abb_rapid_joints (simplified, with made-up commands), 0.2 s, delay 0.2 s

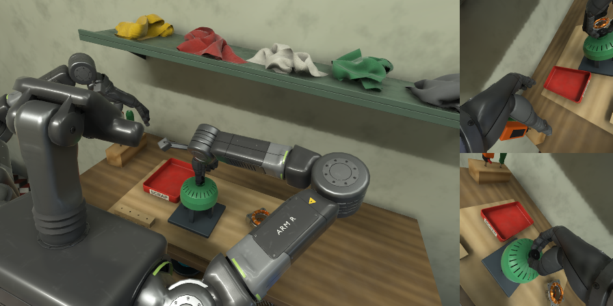R joints 128 33 -103 120 79 -66 70, 448 -36 181, 0 -1 -100, 92 38 -1, 18, tips 18 31 123, 24 63 124, 6 65 125, -10 40 62, -21 40 56. L joints 103 61 -63 103 94 -83 10, 498 257 256, 0 0 -100, -82 57 0, 96, tips 15 12 123, 21 -106 124, 4 -106 125, -13 -107 122, -28 -104 102. Torso joints 200. Base. Camera -127 -300 711, 79 24 -56, 36 -93 11
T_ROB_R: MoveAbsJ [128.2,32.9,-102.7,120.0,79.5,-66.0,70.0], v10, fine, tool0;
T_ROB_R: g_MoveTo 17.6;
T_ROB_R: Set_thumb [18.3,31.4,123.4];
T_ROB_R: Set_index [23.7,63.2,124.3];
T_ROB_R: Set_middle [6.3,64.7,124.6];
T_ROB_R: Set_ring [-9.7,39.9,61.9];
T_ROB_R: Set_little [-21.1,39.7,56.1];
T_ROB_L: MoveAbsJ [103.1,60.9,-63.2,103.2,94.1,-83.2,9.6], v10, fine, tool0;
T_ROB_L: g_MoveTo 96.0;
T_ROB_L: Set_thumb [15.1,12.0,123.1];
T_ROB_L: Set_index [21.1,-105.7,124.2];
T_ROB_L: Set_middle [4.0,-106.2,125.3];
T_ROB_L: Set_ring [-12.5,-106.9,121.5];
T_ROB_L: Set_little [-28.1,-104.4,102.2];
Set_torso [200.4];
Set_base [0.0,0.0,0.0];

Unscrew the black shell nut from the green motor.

T_ROB_R: MoveAbsJ [117.9,39.8,-95.0,111.2,102.3,-55.3,8.0], v300, fine, tool0;
T_ROB_R: g_MoveTo 3.1;
T_ROB_R: Set_thumb [13.6,45.7,119.0];
T_ROB_R: Set_index [22.8,56.4,122.9];
T_ROB_R: Set_middle [5.8,56.8,122.3];
T_ROB_R: Set_ring [-9.6,40.3,57.6];
T_ROB_R: Set_little [-20.7,40.8,53.4];
T_ROB_L: MoveAbsJ [103.1,61.0,-63.1,103.1,94.1,-83.3,9.5], v10, fine, tool0;
Set_base [0.2,0.0,0.0];
